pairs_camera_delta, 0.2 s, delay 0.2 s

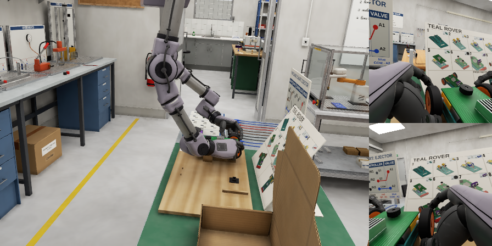R 201 121 1336, 42 41 81, 90 -25 -35, 30, tips 10 19 123, 24 83 125, 5 45 63, -12 43 56, -28 41 51. L 219 75 1471, 10 87 -48, -98 18 11, 31, tips 12 -18 124, 24 -83 124, 5 -45 62, -12 -43 55, -28 -40 51. Base. Camera 597, 6 -95 -31

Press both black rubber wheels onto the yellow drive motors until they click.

R: position x=+4 y=-3 z=+10 rotation rx=+0.2 ry=+0.0 rz=-0.3 grip=-16 thumb thumb_x=+9 thumb_y=+42 thumb_z=-16 index index_x=-4 index_y=-52 index_z=-19 middle middle_x=+0 middle_y=+0 middle_z=+0 ring ring_x=+0 ring_y=+0 ring_z=+0 little little_x=+0 little_y=+0 little_z=+0 | L: position x=-1 y=+5 z=-10 rotation rx=-0.4 ry=+0.4 rz=-0.2 grip=-15 thumb thumb_x=+8 thumb_y=-42 thumb_z=-16 index index_x=-4 index_y=+49 index_z=-18 middle middle_x=+0 middle_y=+0 middle_z=+0 ring ring_x=+0 ring_y=+1 ring_z=+1 little little_x=+0 little_y=+1 little_z=+1 | base forward=+0 left=+0 turn_left=+0.0
